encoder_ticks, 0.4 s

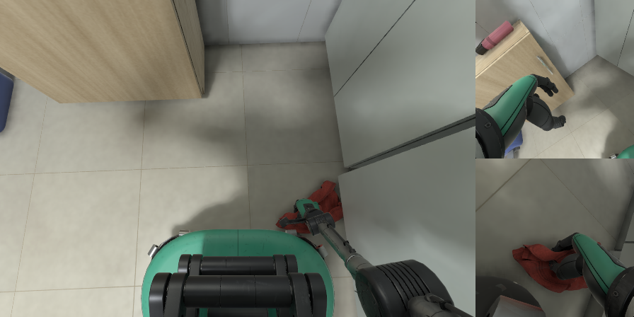R joints 26 4 -10 26 -9 -9 17, 262 -238 38, -42 -6 -91, 91 0 -42, 0, tips 17 44 121, 24 59 124, 7 59 124, -10 43 56, -22 41 51. L joints 87 79 -23 144 89 -89 58, 458 195 807, -5 -14 -99, -99 9 4, 54, tips 15 -12 124, 24 -82 125, 7 -81 125, -10 -40 66, -22 -39 59. Torso joints 5. Base. Head 0 46. Camera 284 0 949, 23 0 -97, 0 -100 0
2349,2098,1932,2341,1948,1942,2247,0,17,44,121,24,59,124,7,59,124,-10,43,56,-22,41,51,3042,2951,1784,3686,3056,1032,2713,54,15,-12,124,24,-82,125,7,-81,125,-10,-40,66,-22,-39,59,5,0,0,2048,2049,2570

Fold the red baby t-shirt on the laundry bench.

2260,2125,1910,2539,1992,1837,2233,0,18,60,114,22,49,121,6,49,120,-10,42,56,-21,41,51,3042,2951,1784,3686,3056,1032,2713,54,15,-12,124,24,-82,125,7,-82,125,-10,-40,66,-21,-39,59,5,0,0,2048,2049,2570
